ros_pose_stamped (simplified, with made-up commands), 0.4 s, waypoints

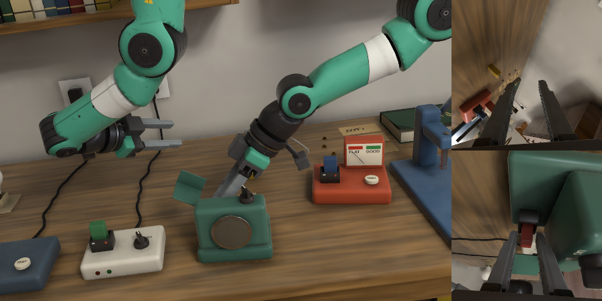R 42 206 75, 7 63 -77, -99 11 0, 28. L 213 280 150, 61 -69 -38, 69 25 68, 36. Base. Camera -668 203 522, 90 -3 -44, -9 -99 -12
right_pose: {position: {x: 0.0421, y: 0.2062, z: 0.0746}, orientation: {x: -0.626, y: 0.703, z: 0.225, w: 0.250}}
right_gripper: {position: 0.0277}
left_pose: {position: {x: 0.2133, y: 0.2799, z: 0.1503}, orientation: {x: 0.614, y: 0.558, z: -0.008, w: 0.558}}
left_gripper: {position: 0.0357}
base: {forward: 0.0000, left: 0.0000, turn_left: 0.000}

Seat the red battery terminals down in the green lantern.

right_pose: {position: {x: 0.0413, y: 0.1963, z: 0.1079}, orientation: {x: -0.627, y: 0.704, z: 0.224, w: 0.249}}
left_pose: {position: {x: 0.2133, y: 0.2798, z: 0.1502}, orientation: {x: 0.614, y: 0.558, z: -0.008, w: 0.558}}
base: {forward: -0.0001, left: -0.0001, turn_left: 0.000}
